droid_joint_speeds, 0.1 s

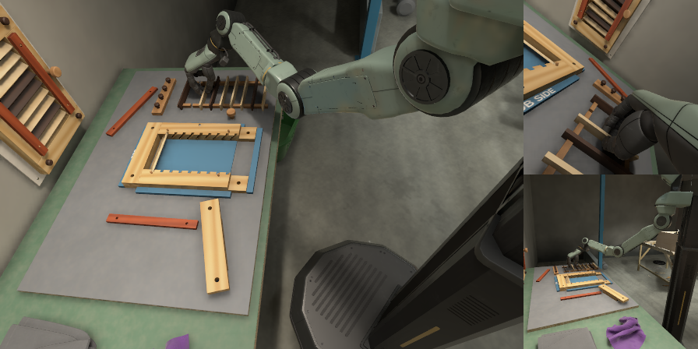R joints 15 45 58 31 -77 -51, 809 -82 42, 4 3 -100, 82 57 5, 2, tips 19 44 149, 31 65 150, 9 65 150, -13 49 78. Torso joints 576. Base. Camera 16 401 746, 44 -38 -81, -74 -66 -10

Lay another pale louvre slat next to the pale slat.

[0.00, 0.01, 0.05, -0.01, -0.06, 0.03, 1.00, 0.000, 0.000, 0.000, -0.002, -0.010, 0.001, -0.004, -0.010, 0.000, 0.000, -0.002, -0.012, 0.001, 0.000, 0.000, 0.00]
